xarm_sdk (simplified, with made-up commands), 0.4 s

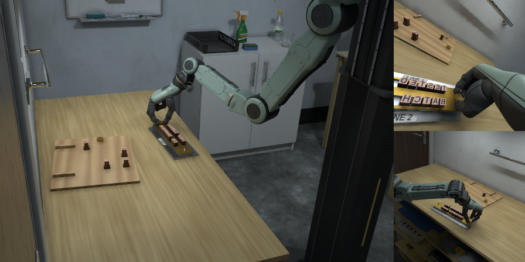R 480 -471 40, 0 0 -100, 97 -26 0, 14, tips 14 40 147, 31 72 149, 8 75 149, -13 52 67. Base. Camera 796 1110 774, -26 -86 -43, -96 26 4
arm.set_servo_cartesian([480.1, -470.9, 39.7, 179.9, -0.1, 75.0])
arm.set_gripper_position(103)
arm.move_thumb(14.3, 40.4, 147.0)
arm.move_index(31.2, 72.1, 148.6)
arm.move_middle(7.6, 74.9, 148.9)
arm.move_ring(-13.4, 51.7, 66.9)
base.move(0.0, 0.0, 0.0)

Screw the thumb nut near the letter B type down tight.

arm.set_servo_cartesian([480.7, -473.0, 38.5, 179.7, 0.0, 72.0])
arm.set_gripper_position(3)
arm.move_thumb(31.2, 69.4, 135.0)
arm.move_index(27.8, 59.3, 144.2)
arm.move_middle(7.0, 60.3, 142.9)
arm.move_ring(-13.4, 51.7, 66.8)
base.move(0.0, 0.0, -0.1)
